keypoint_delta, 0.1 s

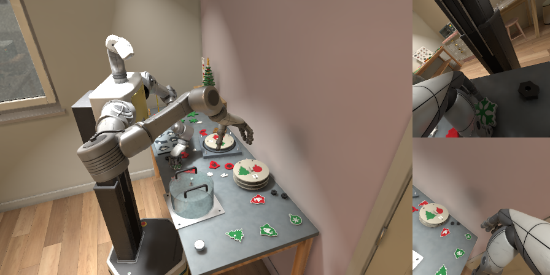R 78 530 822, 0 100 0, 92 0 40, 104, tips 9 -10 133, 25 112 135, 6 113 135, -11 113 131. L -231 1030 1350, -1 100 -1, 61 1 79, 35, tips 12 -13 134, 17 -81 135, 7 -47 73, -11 -44 65. Base. Camera 1845, -2 52 85, 100 3 0

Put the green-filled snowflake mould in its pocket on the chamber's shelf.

R500500500t500500500i500500500m500500500r500500500 L500501500491499488509499512t500495500i500505499m500500500r500500499
